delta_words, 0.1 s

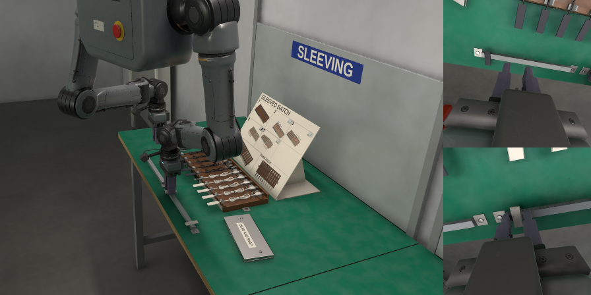R -152 782 1357, 0 100 0, 41 0 -91, 23. L -226 693 1588, 0 100 0, 41 0 -91, 23. Base. Camera 809, 2 41 91, 100 -4 0

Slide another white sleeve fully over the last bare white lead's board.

R down 4 tipaway 0 close 23 L right 0 B500500500
